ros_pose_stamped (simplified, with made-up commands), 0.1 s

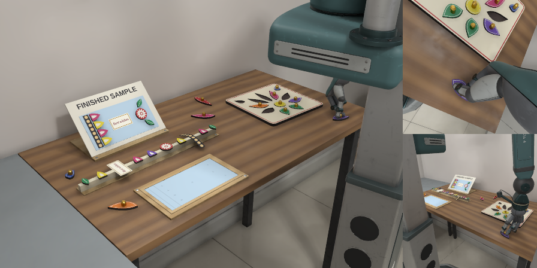R 139 -399 13, -55 24 -80, 73 -33 -60, 0, tips 45 45 119, 20 45 120, 5 40 64. Base. Camera -256 961 671, 51 -72 -48, -82 -58 0
pose: {position: {x: 0.1389, y: -0.3995, z: 0.0128}, orientation: {x: -0.796, y: -0.516, z: 0.173, w: 0.264}}
gripper: {position: 0.0000}
thumb: {thumb_x: 0.0450, thumb_y: 0.0453, thumb_z: 0.1188}
index: {index_x: 0.0205, index_y: 0.0451, index_z: 0.1195}
middle: {middle_x: 0.0051, middle_y: 0.0398, middle_z: 0.0641}
base: {forward: 0.0000, left: 0.0000, turn_left: 0.000}

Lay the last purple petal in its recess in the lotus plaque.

pose: {position: {x: 0.1389, y: -0.3995, z: 0.0127}, orientation: {x: -0.796, y: -0.516, z: 0.173, w: 0.264}}
thumb: {thumb_x: 0.0428, thumb_y: 0.0471, thumb_z: 0.1187}
index: {index_x: 0.0204, index_y: 0.0452, index_z: 0.1195}
middle: {middle_x: 0.0051, middle_y: 0.0399, middle_z: 0.0640}
